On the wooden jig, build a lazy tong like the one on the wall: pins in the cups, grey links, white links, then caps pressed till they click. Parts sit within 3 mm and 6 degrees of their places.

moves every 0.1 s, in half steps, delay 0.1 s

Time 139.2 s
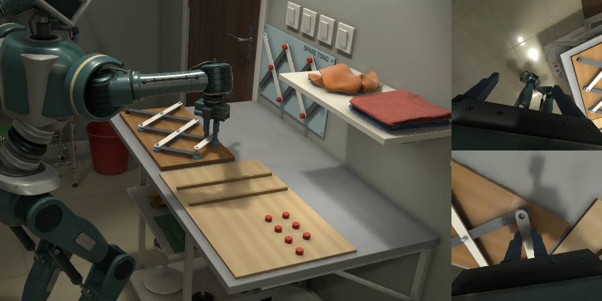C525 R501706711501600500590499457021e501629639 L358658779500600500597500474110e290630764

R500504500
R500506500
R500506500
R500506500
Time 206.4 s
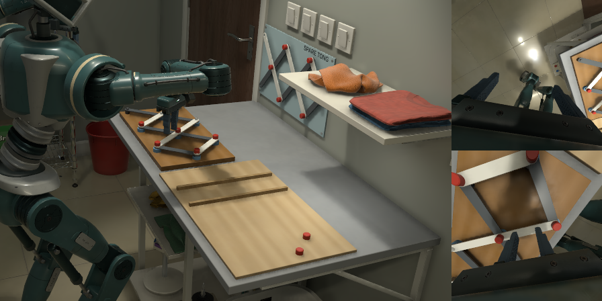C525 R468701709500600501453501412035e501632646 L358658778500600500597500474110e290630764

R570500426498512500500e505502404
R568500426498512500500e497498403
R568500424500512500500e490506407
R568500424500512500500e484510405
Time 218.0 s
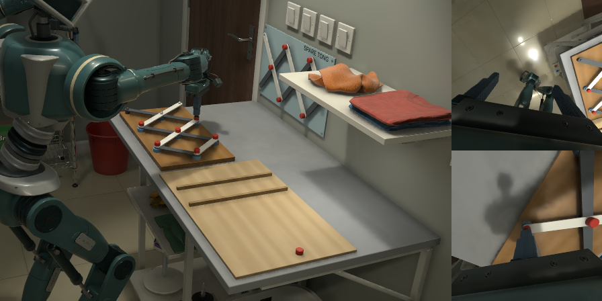C525 R486703759500600500465500406000e479638685 L358658778500600500597500474110e290630764

R500514500
R500522500
R500526500
R500536500
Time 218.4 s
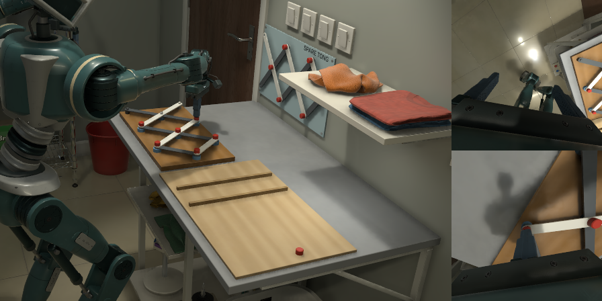C525 R486705759501600500465500406000e479639685 L358658778500600500597500474110e290630764

R500542498
R500544498
hold
R500532498
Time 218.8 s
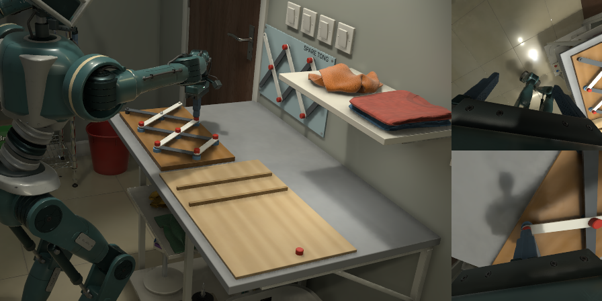C525 R486705759501600501465501406000e479639686 L358658778500600500597500474110e290630764

R500508498
R500496498
R500494500
hold
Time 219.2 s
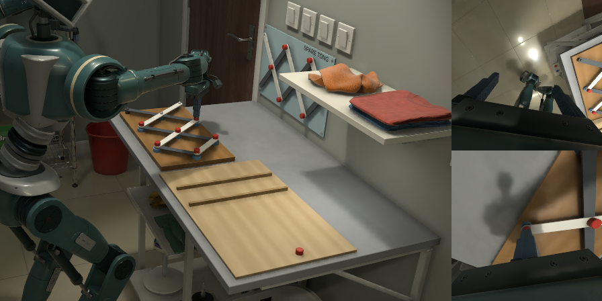C525 R486705759500600499465500406000e479639685 L358658779500600499597500474110e290630764

hold
hold
R507490479500500500535e519482480
R517480455e541470452
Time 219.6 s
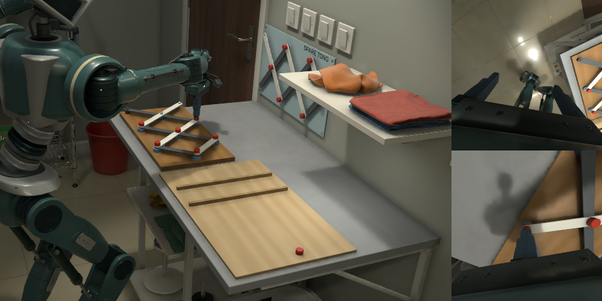C525 R486704759500600500465500406000e479639685 L358658779500600500597500474110e290630764

R528484429502502500500
R533496407500506500500
R537498398500510500500
R537498400500512502500
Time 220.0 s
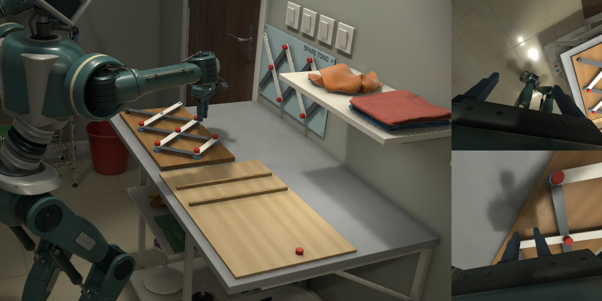C525 R493701742501600501462501407033e491633670 L358658778500600500597500474110e290630764

R535500397498512501500e536486404
R537502398498514500500
R537500400500514500500
R537500400500512502500
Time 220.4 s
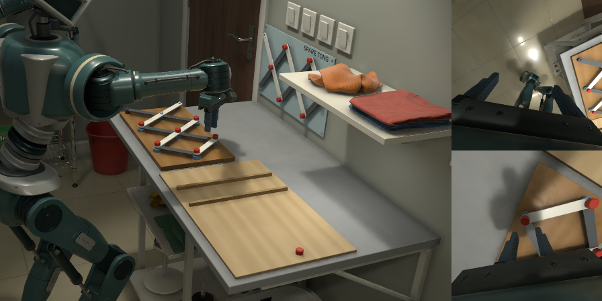C525 R501701719501600501453501412035e500631648 L358658779500600500597500474110e290630764

R537500400498512501500
R536500402498512500500e500498407
R536500402500512500500e494498408
R537500400500514500500
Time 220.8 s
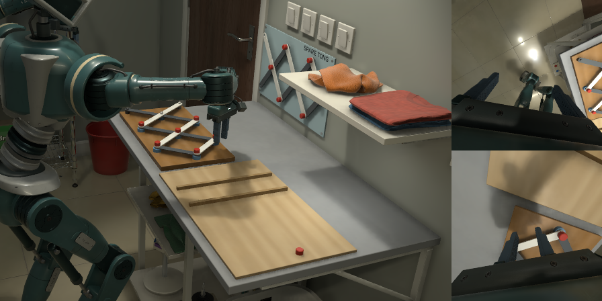C525 R510701697501600500445501417035e502631626 L358658779500600500597500474110e290630764

R536502402498514500500
R537502400498512501500
R537500400500512502500
R539500400500512500500
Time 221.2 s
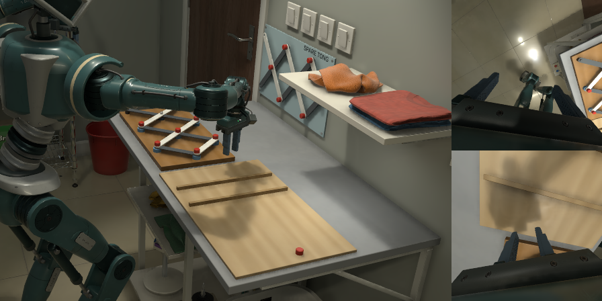C525 R518701675500600500437500423035e498634605 L358658779500600500597500474110e290630764

R539500400498512500500
R538500402498514500500
R539500400500514500500
R537500400500512500500
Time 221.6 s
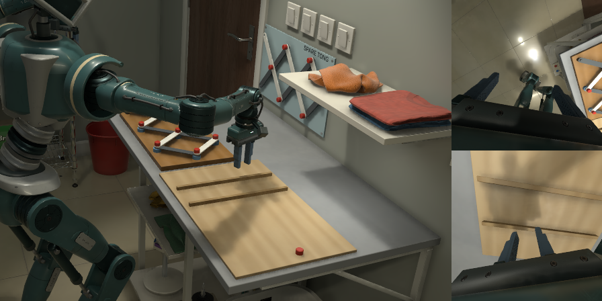C525 R527701652500600500429500429035e491638589 L358658779500600500597500474110e290630764

R537500400498512500500
R538500402498514500500
R539500398500514500500
R539500400500512500500e471516474
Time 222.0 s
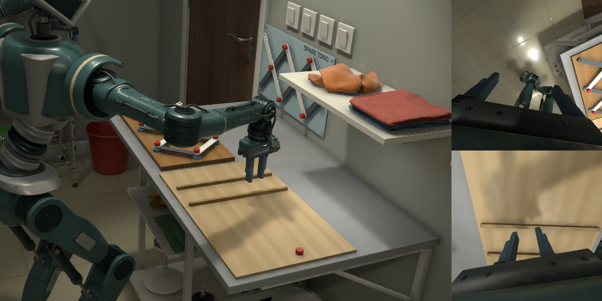C525 R536701630500600500422500437035e483641578 L358658779500600500597500474110e290630764

R536502402498512500500e475516477
R538500402498512500500e480508483
R539500398498512500500e490506491
R539500400498514500500
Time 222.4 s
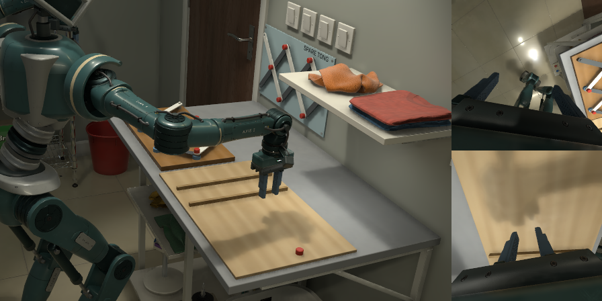C525 R544701607500600500417500444035e477644573 L358658778500600500597500474110e290630764

R539500400500514498500
R539500400500512498500
R539500400498512500500
R538502404498512500500
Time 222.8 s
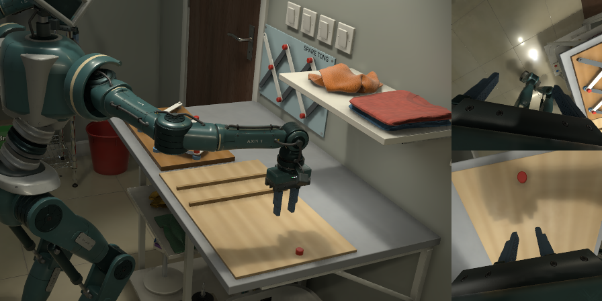C525 R552701584500600500412500453035e478644573 L358658778500600500597500474110e290630764

R532508419498508500500
R529512433498504500500
R524516442
R518524461
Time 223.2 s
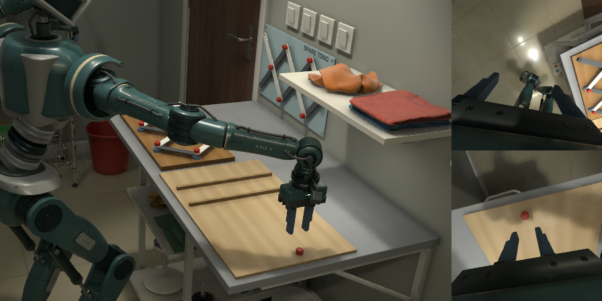C525 R559703567499600500409499458035e485641580 L358658778500600500597500474110e290630764

R509528480499502498500
R506518493
R502506499
hold
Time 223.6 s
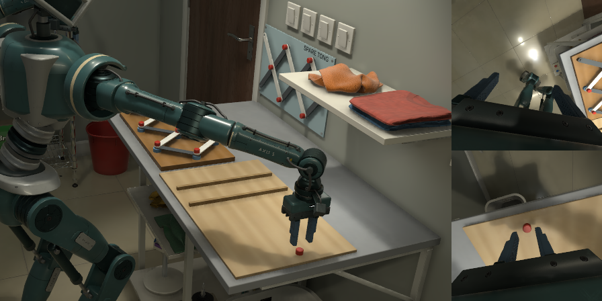C525 R561708563500600499409500459035e491641588 L358658778500600500597500474110e290630764

hold
hold
R500516500
R498532501
R498534500
